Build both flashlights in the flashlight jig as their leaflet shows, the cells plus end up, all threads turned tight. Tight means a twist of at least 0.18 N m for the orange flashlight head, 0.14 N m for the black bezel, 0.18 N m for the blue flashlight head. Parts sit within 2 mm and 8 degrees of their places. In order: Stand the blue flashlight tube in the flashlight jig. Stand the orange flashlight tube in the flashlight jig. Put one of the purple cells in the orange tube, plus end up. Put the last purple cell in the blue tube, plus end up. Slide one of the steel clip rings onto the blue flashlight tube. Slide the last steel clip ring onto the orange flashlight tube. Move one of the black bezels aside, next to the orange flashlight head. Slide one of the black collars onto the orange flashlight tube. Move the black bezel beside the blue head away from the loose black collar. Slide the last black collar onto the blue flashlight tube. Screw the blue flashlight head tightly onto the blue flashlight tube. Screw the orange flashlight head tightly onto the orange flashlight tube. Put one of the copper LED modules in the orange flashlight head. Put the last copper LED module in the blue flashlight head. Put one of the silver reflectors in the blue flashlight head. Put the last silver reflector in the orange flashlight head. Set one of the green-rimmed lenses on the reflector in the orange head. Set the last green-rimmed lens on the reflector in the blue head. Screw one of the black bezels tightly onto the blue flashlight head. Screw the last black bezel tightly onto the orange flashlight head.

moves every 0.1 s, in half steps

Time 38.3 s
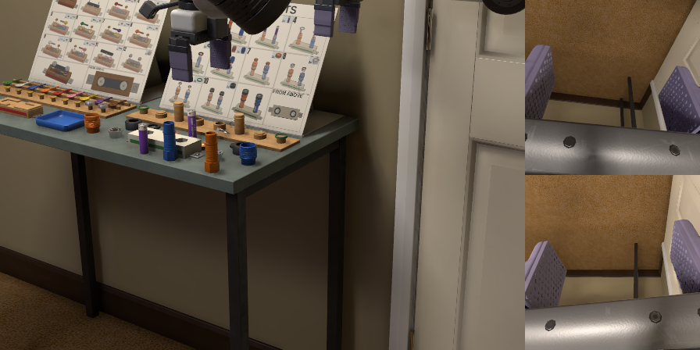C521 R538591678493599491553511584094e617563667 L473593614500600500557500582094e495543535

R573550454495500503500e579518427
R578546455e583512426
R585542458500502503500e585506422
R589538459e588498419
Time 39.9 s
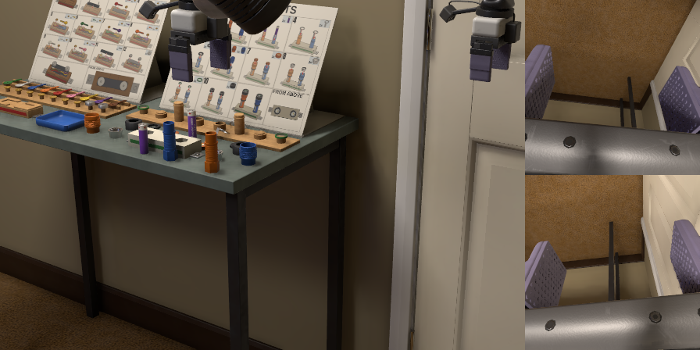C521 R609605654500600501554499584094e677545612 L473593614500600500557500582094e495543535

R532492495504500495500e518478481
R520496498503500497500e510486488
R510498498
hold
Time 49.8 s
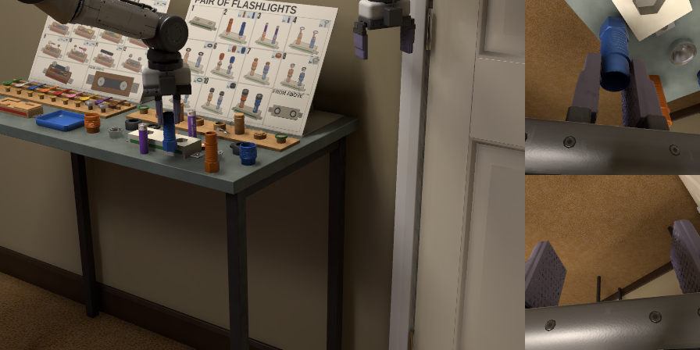C521 R563604693503600501594497534094e589541618 L451629670500600500599500515022e398547620

L507412515500488500500
L512424524500484500500
L519464534500482500500
L523506539500482500500
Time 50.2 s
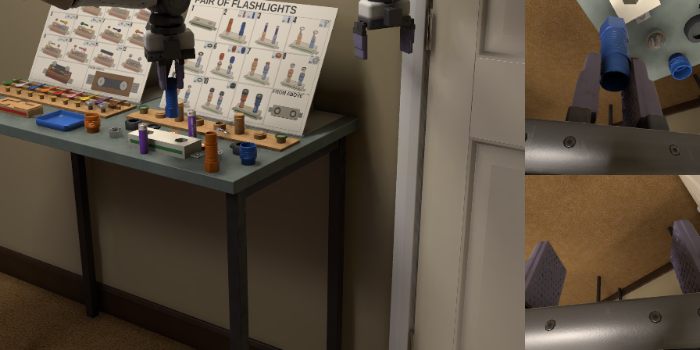C521 R563604693503600501594497534094e589541618 L453615675500600500597500526022e398546620

L519542534500484500500
L511558522500484500500
L505548509500488500500
L501530504500494500500
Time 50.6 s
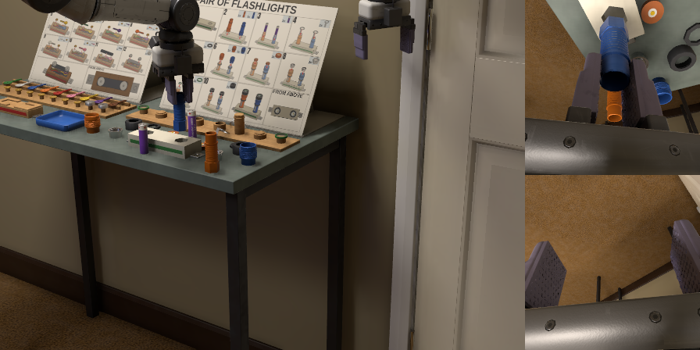C521 R563604693503600501594497534094e589541618 L456625680500600499593500536022e405552623

L498514501
L500504500500498500500
Le495498504
hold
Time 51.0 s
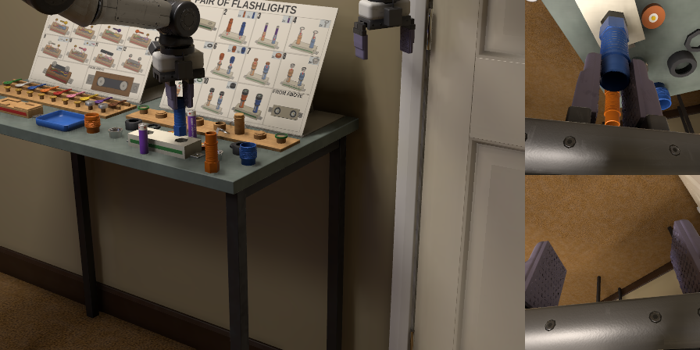C521 R563604693503600501594497534094e589541618 L456627680500600499593500538022e405552623

hold
hold
L500504500
L500508500
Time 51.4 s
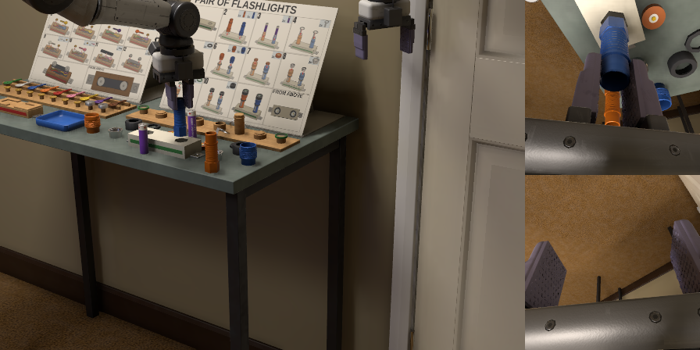C521 R563604693503600501594497534094e589541618 L456627680500600499593500538022e405552624

L500508500
L500508500
L500510500
L500510500
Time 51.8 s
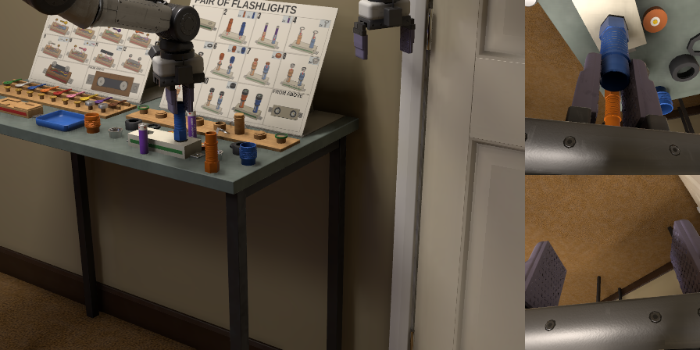C521 R563604693503600501594497534094e589541618 L456629680500600499593500538022e406553624

L500510500
L501510502
L501512502
L500512500
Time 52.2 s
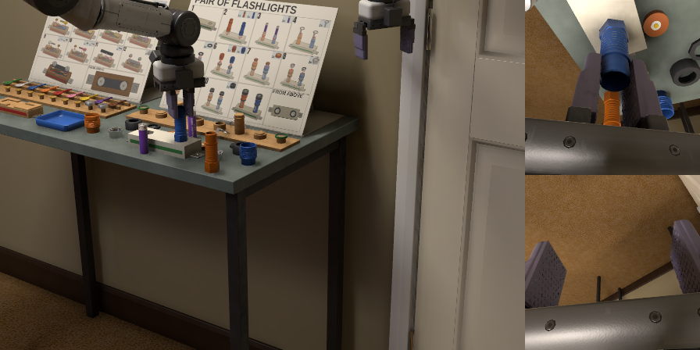C521 R563604693503600501594497534094e589541618 L456632680500600499593500538022e407553624

L500510500
L500510500
L500512500
L500510500
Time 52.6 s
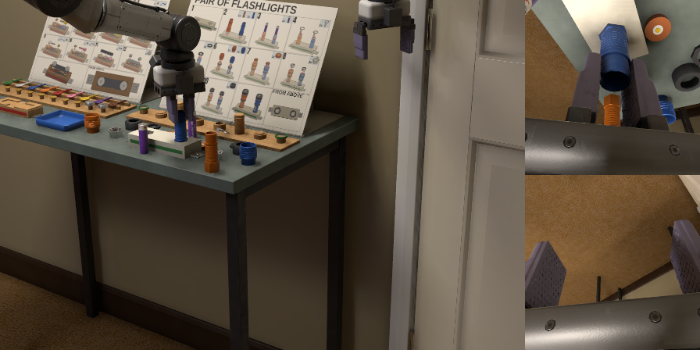C521 R563604693503600501594497534094e589541618 L456634680500600499593500538022e408554624

L500506500
hold
hold
L500500500500500500517
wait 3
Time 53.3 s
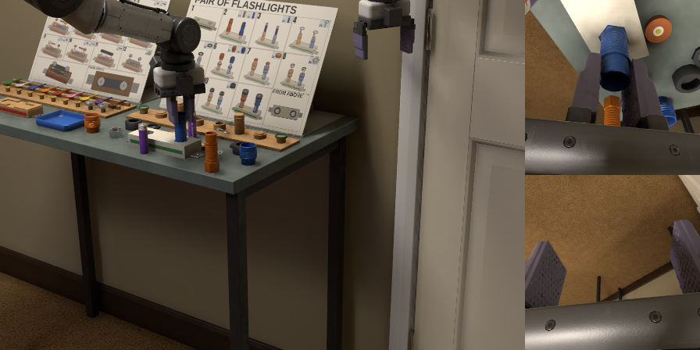C521 R563604693503600501594497534094e589541618 L456635680500600499593500538025e408554624

hold
hold
L500498500
L500484500
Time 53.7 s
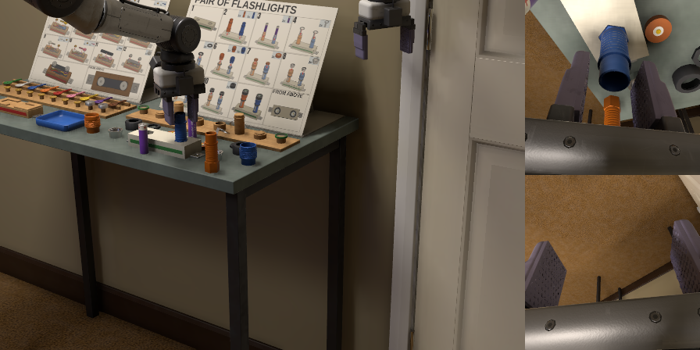C521 R563604693503600501594497534094e589541618 L456635680500600499593500538039e408554624

L501468497
L508448485
L518436469
L533446446
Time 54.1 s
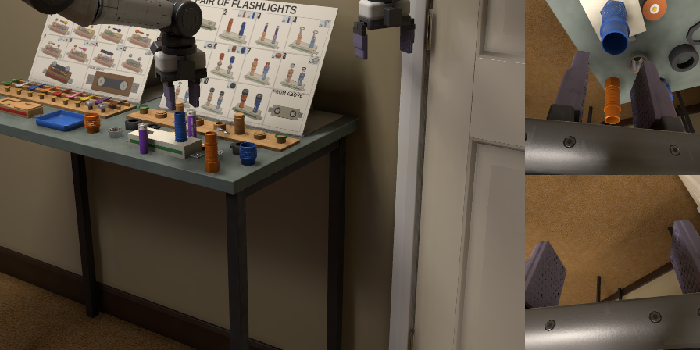C521 R563604694503600501594497534094e589541618 L458624677500600499593500538039e405552621

L546466425e505490456
L555492414
L553514416
L547530429
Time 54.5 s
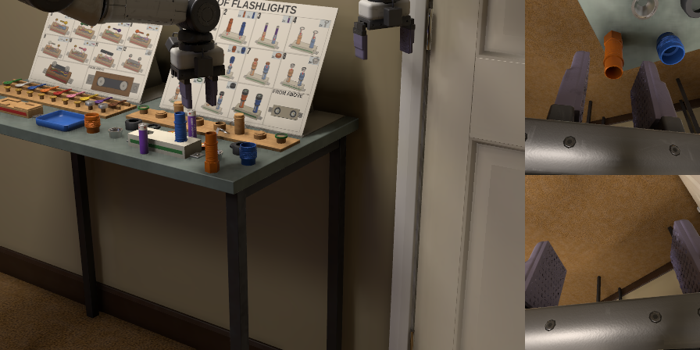C521 R563604693503600501594497534094e589541618 L469622660500600499593500538039e409550611

L533536446502502499500
L518530469
L508522485500500500500
L503512495
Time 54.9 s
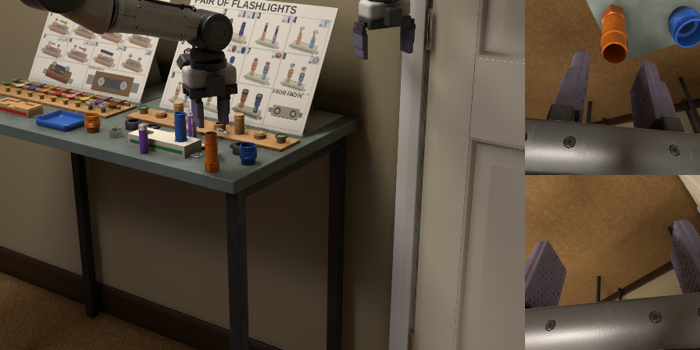C521 R563604693503600501594497534094e589541618 L474628652500600500593500537039e413551606

hold
hold
hold
L500512500500510500500
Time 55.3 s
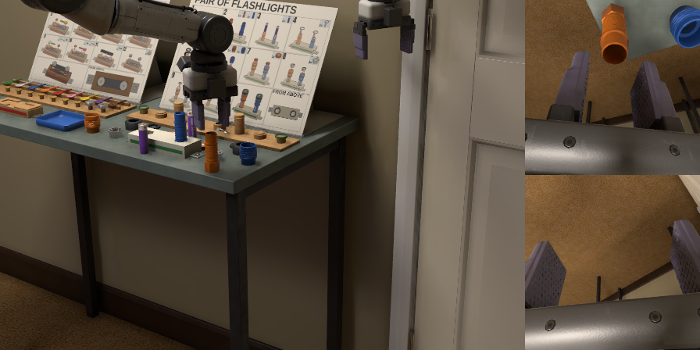C521 R563604693503600501594497534094e589541618 L474629652500600500593500536039e414551606

L498524501500520500500
L498528501500520500500
L500528500500514500500
L501526497
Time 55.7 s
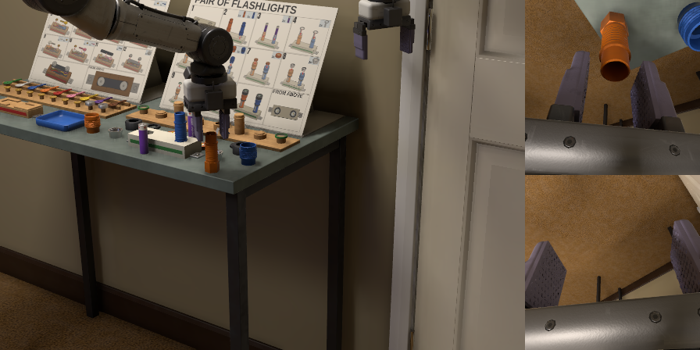C521 R563604693503600501594497534094e589541618 L474635652500600500597500524039e414552609

L500520500500502500500e501506510
hold
L499502503
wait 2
L500500500500500500461
hold
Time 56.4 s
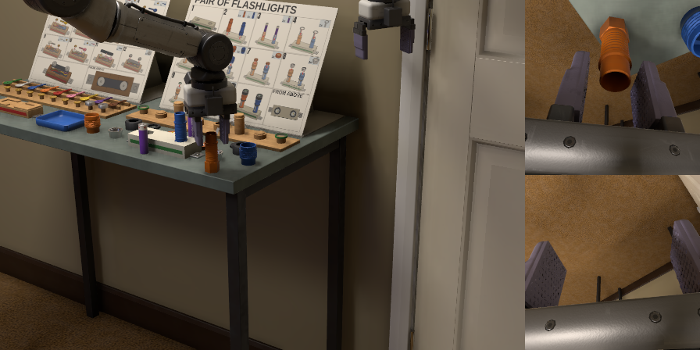C521 R563604693503600501594497534094e589541618 L473637652500600500597500524039e414553611

hold
hold
hold
hold
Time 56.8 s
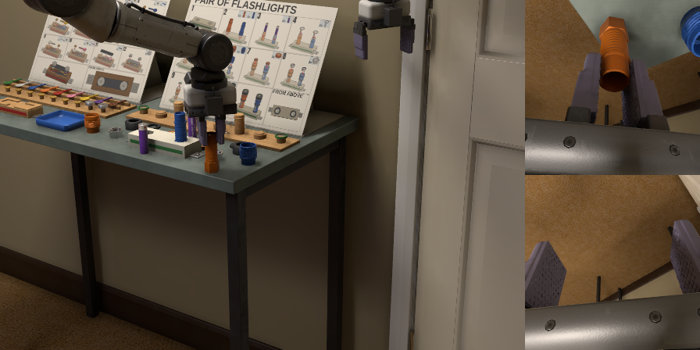C521 R563604693503600501594497534094e589541618 L474637652500600500597500524022e414553611

L500498500
L500484500
L497464503
L486440517500498500500
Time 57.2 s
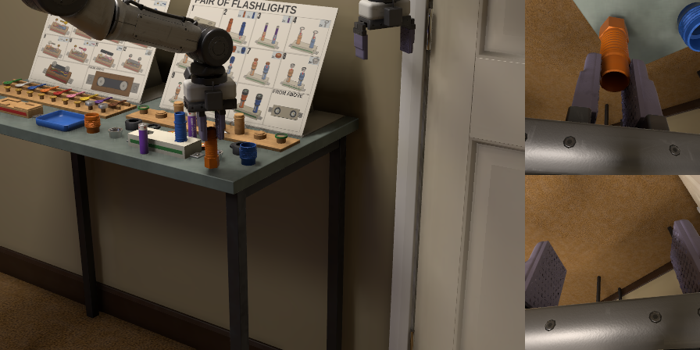C521 R563604693503600501594497534094e589541618 L473633652500600500597500524022e413552610

L473422534
L454418552500496500500
L441428567500492500500e449480531
L433442580501492502500e450482541
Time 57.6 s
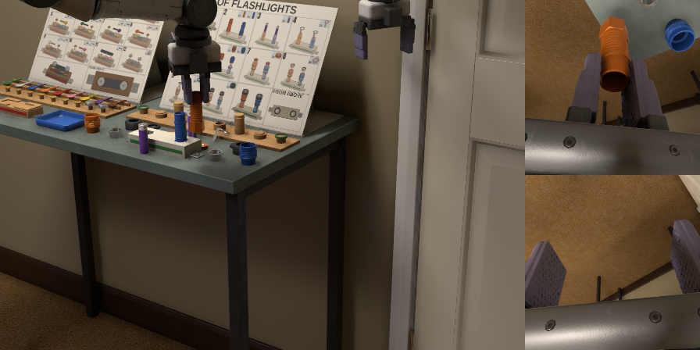C521 R563604693503600501594497534094e589541618 L465616662500600500596500527022e403548613

L426456586501492502500e455482543
L423474587500492500500e460484546
L423492587500490500500e466488546
L426518586500490500500
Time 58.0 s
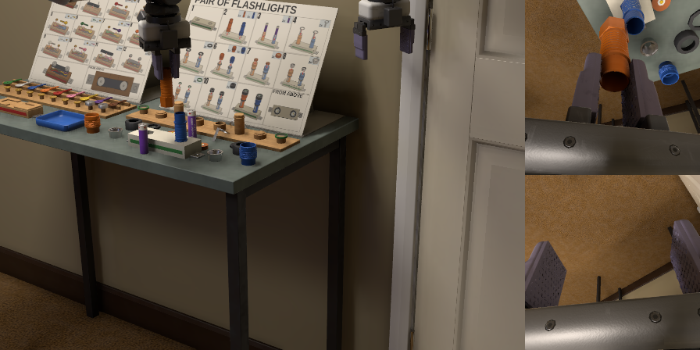C521 R563604693503600501594497534094e589541618 L448610681500600500594500534022e395545623

L434544577500492500500
L453562557500494500500
L471570534503494501500
L488558514
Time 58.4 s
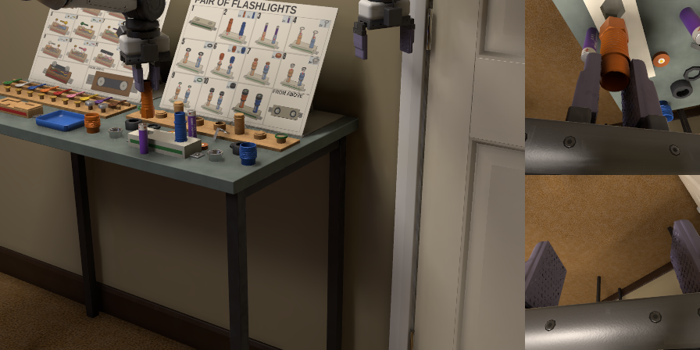C521 R563604694503600501594497534094e589541618 L437623694500600500592500539022e396547630

L497536503500498500500
L500516500500498500500
hold
hold
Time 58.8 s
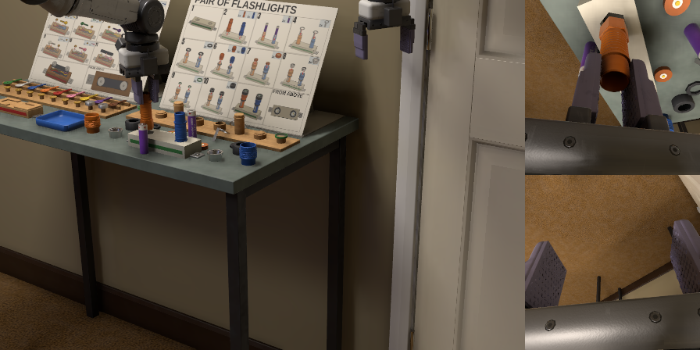C521 R563604693503600501594497534094e589541618 L437628694500600500592500540022e398549631

hold
L500500500
L500504500
L500508500
L500510500
